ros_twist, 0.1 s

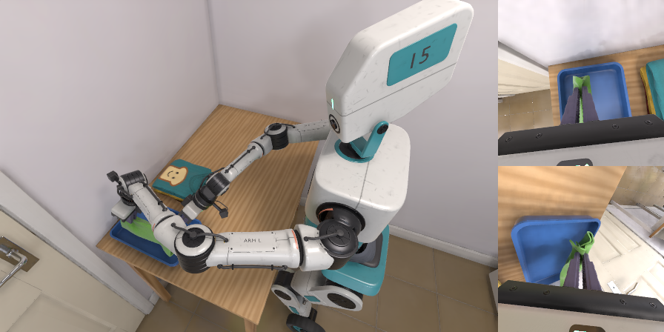R 543 307 870, 47 60 -65, -21 79 58, 7. L 709 321 873, 39 9 -92, 6 -100 -7, 7. Base. Camera 105 548 1662, 31 -60 -74, -90 -44 -1

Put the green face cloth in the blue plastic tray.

right_twist: {linear: {x: 0.000, y: 0.000, z: 0.000}, angular: {x: 0.00, y: 0.00, z: 0.00}}
right_gripper: {position: 0.004}
left_twist: {linear: {x: 0.000, y: 0.000, z: 0.000}, angular: {x: 0.00, y: 0.00, z: 0.00}}
left_gripper: {position: 0.005}
cmd_vel: {linear: {x: 0.000, y: 0.000}, angular: {z: 0.00}}
